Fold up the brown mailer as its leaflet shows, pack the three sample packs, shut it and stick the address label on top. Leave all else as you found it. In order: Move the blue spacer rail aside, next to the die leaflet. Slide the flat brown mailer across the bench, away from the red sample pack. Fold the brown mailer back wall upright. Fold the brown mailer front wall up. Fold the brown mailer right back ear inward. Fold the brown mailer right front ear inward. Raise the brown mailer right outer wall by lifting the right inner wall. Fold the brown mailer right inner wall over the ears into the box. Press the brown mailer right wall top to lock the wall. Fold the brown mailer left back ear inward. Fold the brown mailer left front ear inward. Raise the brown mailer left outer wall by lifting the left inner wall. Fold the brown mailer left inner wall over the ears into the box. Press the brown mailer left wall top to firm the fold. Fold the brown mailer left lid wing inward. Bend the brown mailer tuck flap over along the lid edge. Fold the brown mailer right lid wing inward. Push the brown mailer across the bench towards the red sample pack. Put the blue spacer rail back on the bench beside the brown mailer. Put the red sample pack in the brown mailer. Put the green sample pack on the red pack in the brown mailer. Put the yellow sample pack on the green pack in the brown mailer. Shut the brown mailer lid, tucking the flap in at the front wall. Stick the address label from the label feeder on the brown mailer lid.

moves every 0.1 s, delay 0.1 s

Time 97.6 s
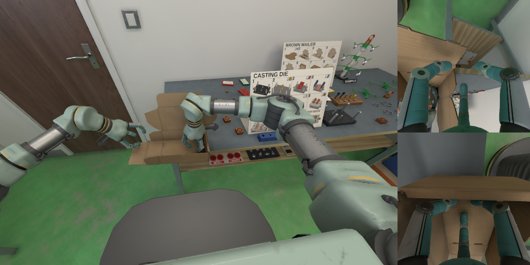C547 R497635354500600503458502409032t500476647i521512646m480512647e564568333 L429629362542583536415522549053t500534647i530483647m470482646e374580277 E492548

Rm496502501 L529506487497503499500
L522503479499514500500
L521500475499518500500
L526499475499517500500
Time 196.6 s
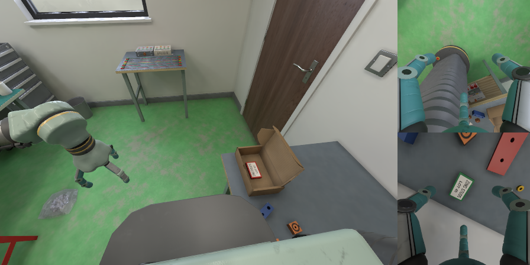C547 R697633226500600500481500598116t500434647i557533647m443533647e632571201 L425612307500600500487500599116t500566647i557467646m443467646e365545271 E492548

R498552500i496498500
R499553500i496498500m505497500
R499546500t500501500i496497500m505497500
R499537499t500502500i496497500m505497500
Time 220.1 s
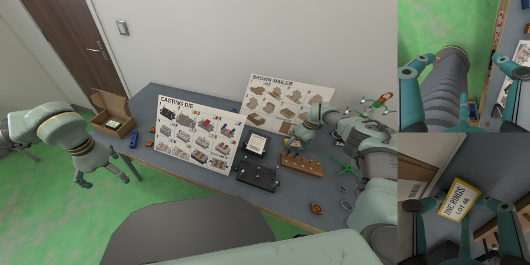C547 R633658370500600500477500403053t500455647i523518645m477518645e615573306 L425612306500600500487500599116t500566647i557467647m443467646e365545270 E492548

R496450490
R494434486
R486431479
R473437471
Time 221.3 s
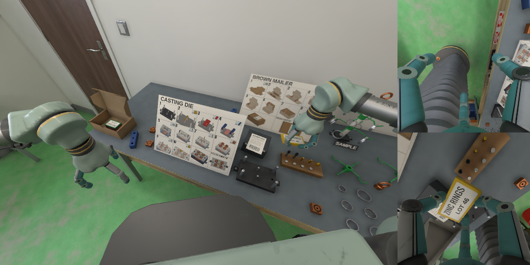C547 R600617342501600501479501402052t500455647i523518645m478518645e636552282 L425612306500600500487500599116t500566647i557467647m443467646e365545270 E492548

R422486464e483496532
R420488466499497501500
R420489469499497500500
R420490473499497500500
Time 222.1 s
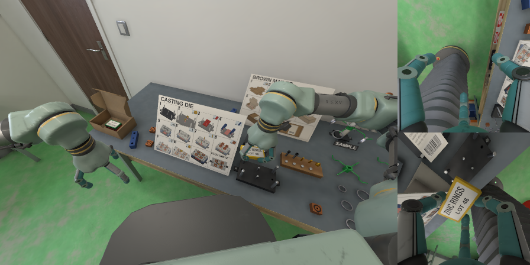C547 R548610322501600500485500401052t500455647i523517645m477517645e616552309 L425612306500600500487500599116t500566647i557467647m443467646e365545270 E492548

R432497498
R456498498
R481498498500499500500
hold
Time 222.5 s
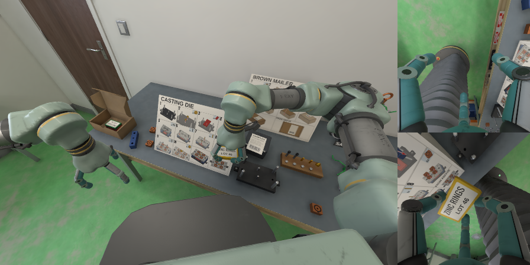C547 R525609322501600500487500401052t500455647i523517645m478517645e595553324 L425612306500600500487500599116t500566647i557467647m443467646e366545270 E492548

hold
R502499499500500501500
hold
hold
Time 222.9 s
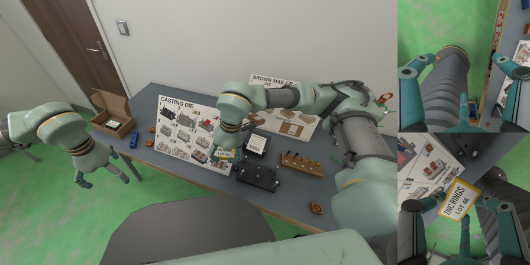C547 R523609322501600500487500401052t500455647i523517645m478518645e593553325 L425612306500600500487500599116t500566647i557467647m443467646e365545270 E492548

B500502499
B501506498
R500498499 B503512495
B504518493
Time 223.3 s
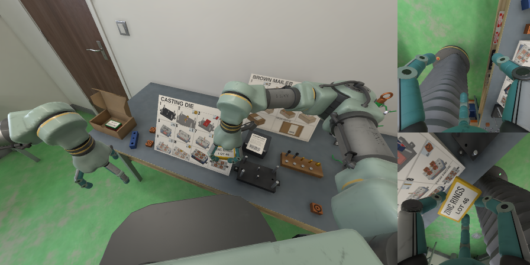C547 R523609322500600500487500401052t500455647i523517645m478518645e593554325 L425612306500600500487500599116t500566647i557467647m443467646e364545270 E492548

B506524490
B507529489
B508533487
B509537485
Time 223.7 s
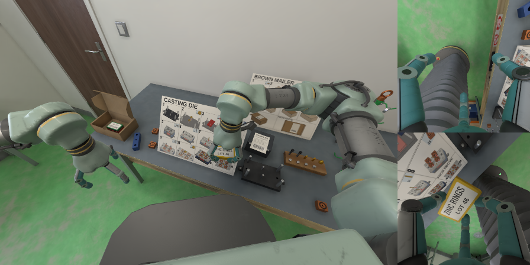C547 R523609322500600500487500401052t500455647i523517645m478518645e592554325 L425612306500600500487500599116t500566647i557467647m443467646e364545270 E492548

B510542483
B512547481
B513550479
B514554478
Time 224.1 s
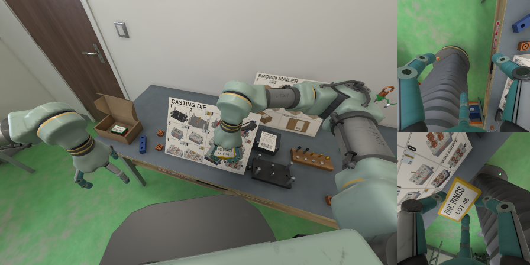C547 R523609322500600500487500401052t500455647i523517645m478518645e592554325 L425612306500600500487500599116t500566647i557467647m443467646e364545270 E492548

B514557477
B515561476
B516563474
B517565473
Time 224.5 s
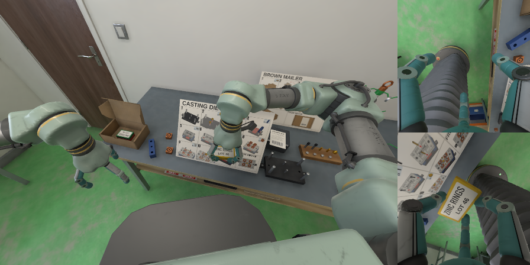C547 R523609322500600500487500401052t500455647i523517645m478518645e593554325 L425612306500600500487500599116t500566647i557467647m443467646e365545270 E492548

B517566473
B517568473
B518570472
B518570471
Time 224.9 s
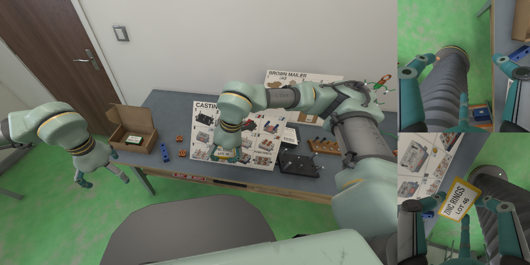C547 R523609322500600500487500401052t500455647i523517645m478518645e593554325 L425612306500600500487500599116t500566647i557467647m443467646e365545270 E492548

B518570471
B518570472
B518569472
B517568473
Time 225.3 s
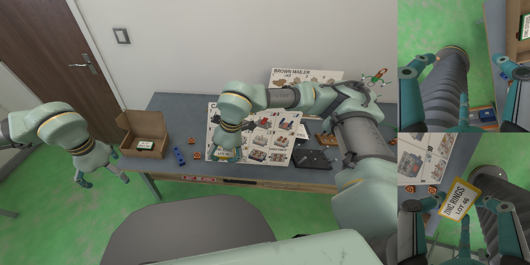C547 R523609322500600500487500401052t500455647i523517645m478518645e591554325 L425612306500600500487500599116t500566647i557467647m443467646e362545272 E492548

B517566473
B516565474
B516562475
B515560476
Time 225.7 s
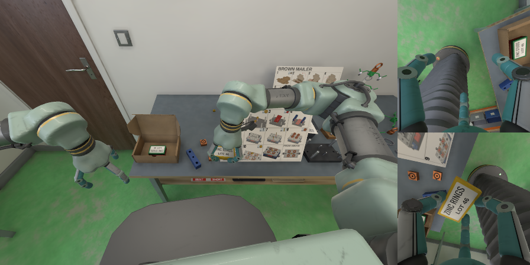C547 R523609322500600500487500401052t500455647i523517645m478518645e594554325 L425612306500600500487500599116t500566647i557467647m443467646e366545270 E492548

B515556477
B513553478
B512549480
B511546481
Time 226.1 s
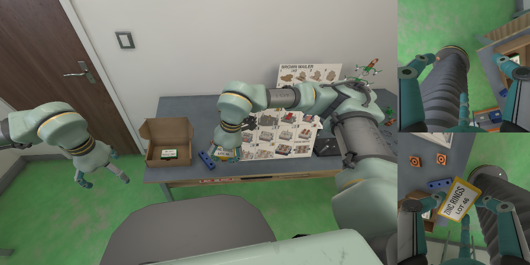C547 R524609322500600500487500401052t500455647i523517645m478518645e594554325 L425612306500600500487500599116t500566647i557467647m443467646e366545270 E492548

B510541483
B509537485
R502499499 B508532487
B507527489
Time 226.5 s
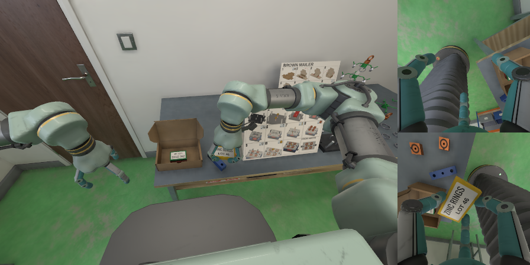C547 R524609322500600500487500401052t500455647i523517645m478518645e594554325 L425612306500600500487500599116t500566647i557467647m443467646e366545270 E492548

B505521491
B504516494
B503511496
B501506498
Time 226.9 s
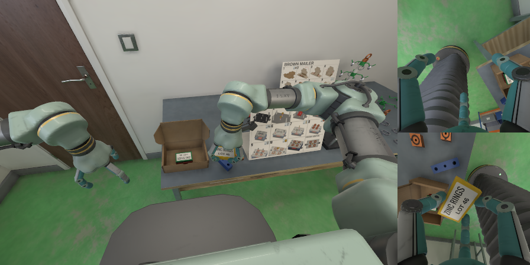C547 R524609322500600500487500401052t500455647i523517645m478518645e595554324 L426612306500600500487500599116t500566647i557467647m443467646e366545270 E492548

hold
hold
hold
hold
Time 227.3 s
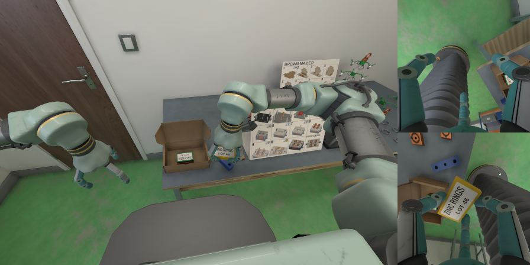C547 R524609322500600500487500401052t500455647i523517645m478518645e594554325 L425612306500600500487500599116t500566647i557467647m443467646e366545270 E492548

hold
R500499499 L500500499
R500504499e500505500 L501504499e501505502
R501512498e500513500 L501511499e501513502
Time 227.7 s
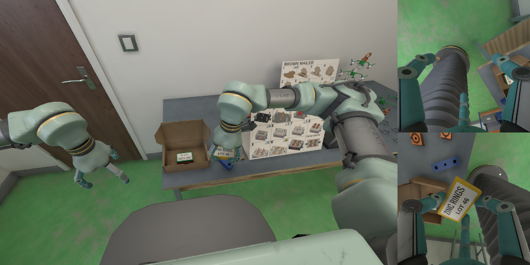C547 R523609322500600500487500401052t500455647i523517645m478518645e593554325 L425612306500600500487500599116t500566647i557467647m443467646e365545270 E492548

R501521499e500522500 L501521499e501522502
R501529499e500529500 L501528499e501528502
R501530499e500530500 L501530499e501530502
R501529499e500530500 L501529499e501530501
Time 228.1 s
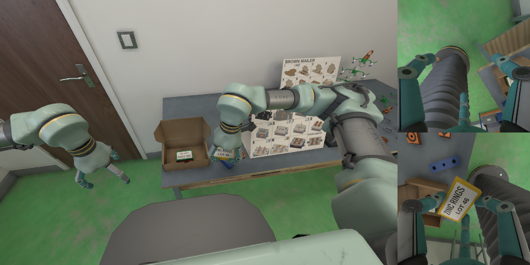C547 R523610322500600500487500401052t500455647i523517645m478518645e593555325 L425614306500600500487500599116t500566647i557467647m443467646e365546270 E492548

R501527499e500529500 L501527499e501529501
R501527499e500529500 L501527499e501529501
R501526499e499529500 L501526499e501529501
R500522499e499526500 L500522499e501526500
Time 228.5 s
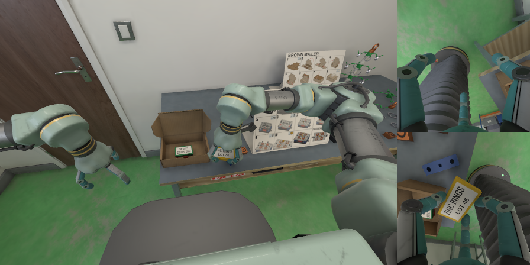C547 R523610322500600500487500401052t500455647i523517645m478518645e593555325 L425614306500600500487500599116t500566647i557467647m443467646e365546270 E492548

R500514499e499519501 L500515499e501518501
Le501510501
hold
hold
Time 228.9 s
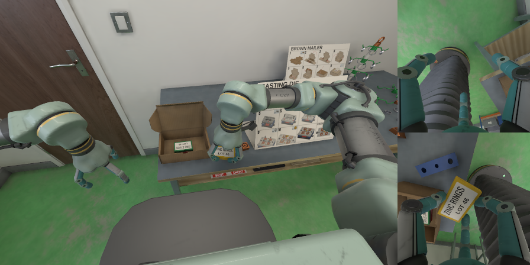C547 R523608322500600500487500401052t500455647i523517645m478518645e593553325 L425612306500600500487500599116t500566647i557467647m443467646e365544270 E492548

hold
L501499499
Ri494493497m505491497
R497499501500499500500
R480500509500492500500
